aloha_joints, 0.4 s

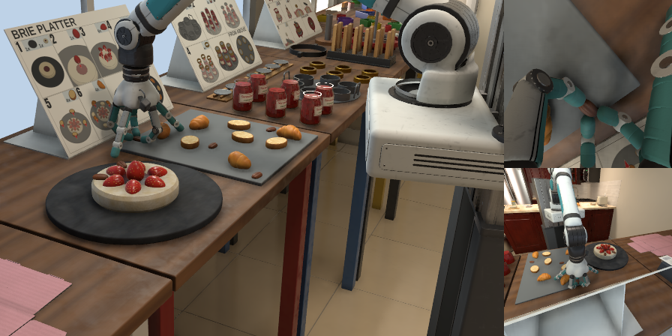R joints 18 57 74 0 49 7, 676 -198 868, 0 0 -100, 91 -42 0, 22, tips 0 -19 132, 109 -35 132, 11 15 132, -11 15 132, -109 -35 133. Torso joints 733. Camera 211 1123 1413, 13 -91 -40, -99 -16 4
[0.312, 0.996, 1.299, 0.003, 0.847, 0.117, 0.14, 0.000, -0.019, 0.132, 0.109, -0.035, 0.132, 0.011, 0.015, 0.132, -0.011, 0.015, 0.132, -0.109, -0.035, 0.133, 0.733]

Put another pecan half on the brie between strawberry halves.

[0.309, 0.961, 1.322, -0.003, 0.853, 0.138, 0.12, 0.000, -0.018, 0.132, 0.107, -0.035, 0.134, 0.010, 0.014, 0.132, -0.009, 0.013, 0.131, -0.108, -0.035, 0.133, 0.733]
